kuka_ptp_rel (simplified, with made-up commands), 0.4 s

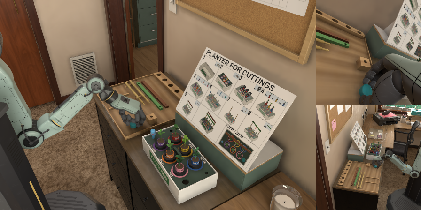R joints 60 -1 127 -17 -89 21, 274 -416 795, 0 -5 -100, 7 -100 5, 27, tips 19 33 149, 31 78 150, 8 80 150, -13 49 79. Torso joints 546. Base. Camera -651 -656 1604, 79 10 -60, 11 -99 -2

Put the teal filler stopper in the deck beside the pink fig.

PTP_REL {A1 -0.04, A2 0.12, A3 0.34, A4 -0.02, A5 -0.44, A6 -0.10}
GRIP(9.9)
SET_thumb({thumb_x 1.0, thumb_y 9.2, thumb_z -3.2})
SET_index({index_x -0.9, index_y -2.9, index_z -1.9})
SET_middle({middle_x 0.0, middle_y -2.0, middle_z -1.8})
SET_ring({ring_x 0.0, ring_y 0.0, ring_z -3.1})
